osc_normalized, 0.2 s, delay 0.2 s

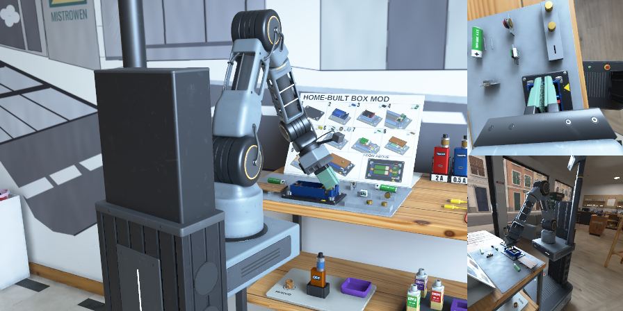R 424 -49 904, 10 -57 -81, -98 -18 0, 4. Base. Camera -756 -711 1281, 74 64 -21, 65 -76 -3

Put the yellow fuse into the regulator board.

[0.000, 0.000, -0.008, 0.000, 0.000, 0.000, 1.00, 0.000, 0.000, 0.000]
